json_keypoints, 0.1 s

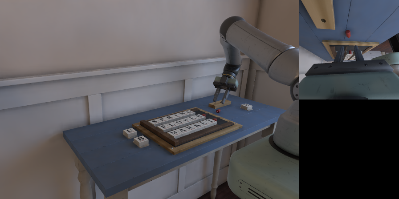R 510 -249 866, -17 62 -76, -97 -26 1, 32. Base. Camera -154 639 1212, 78 -55 -31, -57 -82 1
{"arm": {"points": [530.2, -323.7, 957.2, 534.4, -242.1, 865.7, 484.7, -255.4, 866.0]}, "base": [0.0, 0.0, 0.000]}

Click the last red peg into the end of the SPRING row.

{"arm": {"points": [537.3, -342.8, 948.7, 539.5, -254.1, 863.5, 487.2, -269.6, 863.4]}, "base": [0.0, 0.1, 0.000]}
